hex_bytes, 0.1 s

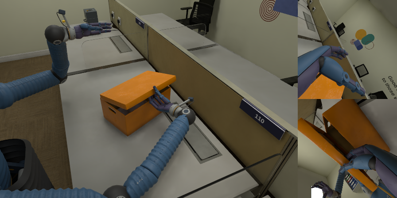R 21 629 898, -58 -57 58, -41 82 40, 17, tips 15 26 144, 23 57 142, 6 59 142, -10 59 138. L -222 330 1016, 99 -5 -9, -10 -21 -97, 116, tips 15 27 139, 23 -111 142, 6 -111 142, -11 -112 137. Camera 877, -1 61 79, 100 1 0

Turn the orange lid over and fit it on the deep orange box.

80085B79A7E77F1814DB0800800800800800800800800800800800800800800800800800800000800800800800800800800800800800800800
